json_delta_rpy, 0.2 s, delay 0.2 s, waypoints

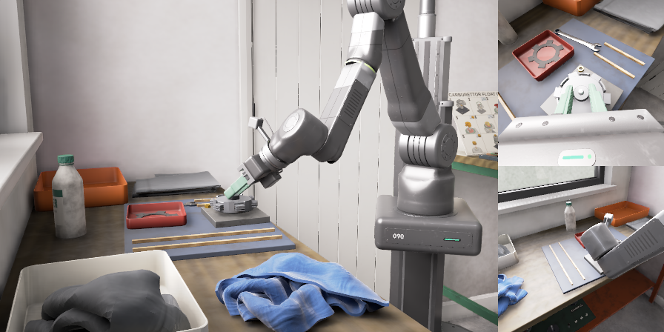R 395 -443 72, -20 -74 -65, -97 26 0, 27. Camera 1455 -118 312, -95 -26 -16, -26 97 -1

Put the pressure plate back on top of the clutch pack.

{"arm": {"position": {"x": -0.3, "y": -0.1, "z": 0.0}, "rotation": {"roll": 0.4, "pitch": -0.3, "yaw": 0.4}, "grip": 0.36}}
